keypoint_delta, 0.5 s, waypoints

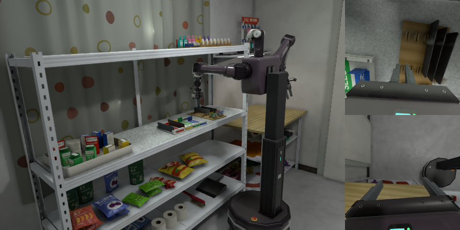R 1091 506 2406, 26 95 -16, -62 4 -79, 110. L 208 527 2294, 0 100 6, 74 -4 67, 13. Base. Camera 633, -1 26 97, 100 5 0

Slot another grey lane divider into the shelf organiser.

R500500500501501500501501500 L551513588499500492499499491 B500500500
